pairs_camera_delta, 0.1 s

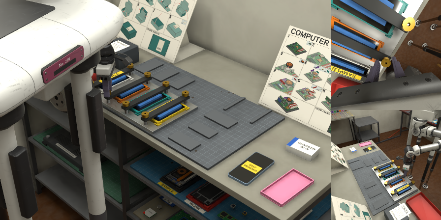R -206 -69 1975, 1 84 54, -10 54 -84, 33. Base. Camera 1929, -2 -84 -54

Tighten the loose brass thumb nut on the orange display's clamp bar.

position x=+0 y=+0 z=+0 rotation rx=-0.2 ry=-25.2 rz=-16.2 | base forward=+0 left=+0 turn_left=+0.0
